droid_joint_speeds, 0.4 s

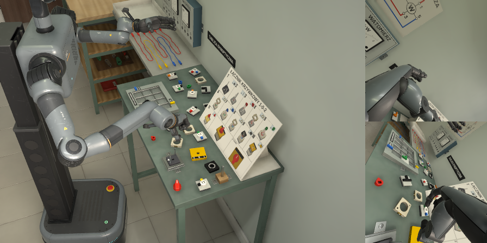R joints 23 58 -35 112 69 -48 -38, 569 -176 95, 31 -2 -95, 29 95 7, 19, tips 17 22 107, 26 71 109, 6 44 75, -13 40 66. L joints -27 47 4 133 0 1 138, 498 269 361, 52 -84 13, -85 -53 -5, 96, tips 17 13 122, 29 -106 123, 6 -107 125, -18 -107 121. Torso joints 769. Camera 538 -1415 1292, 2 74 -67, 100 -4 -1

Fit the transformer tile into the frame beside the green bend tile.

[-0.01, 0.12, 0.21, -0.43, 0.36, 0.03, -0.23, 0.80, 0.000, 0.000, 0.000, 0.000, 0.000, 0.000, 0.000, 0.000, 0.000, 0.000, 0.000, 0.000, 0.00, 0.00, 0.00, 0.00, 0.00, 0.00, 0.00, 0.00, 0.000, 0.000, 0.000, 0.000, 0.000, 0.000, 0.000, 0.000, 0.000, 0.000, 0.000, 0.000, 0.000]
